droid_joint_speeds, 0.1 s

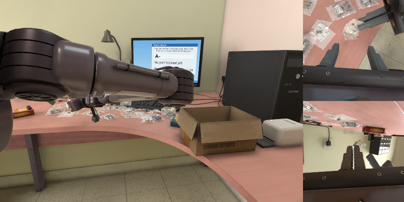R joints 62 67 -82 115 -7 -2 62, 565 -88 89, 61 73 -31, -79 59 -17, 3. L joints 92 41 -86 107 -53 -2 -84, 540 -9 119, 34 -58 -74, -87 -50 -1, 60. Torso joints 540. Camera -236 -384 321, 96 -10 -26, -10 -99 1

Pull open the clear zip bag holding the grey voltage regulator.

[0.00, 0.00, 0.00, 0.00, 0.00, 0.00, 0.00, 0.95, 0.00, 0.00, 0.00, 0.00, 0.00, 0.00, 0.00, 0.46, 0.000]
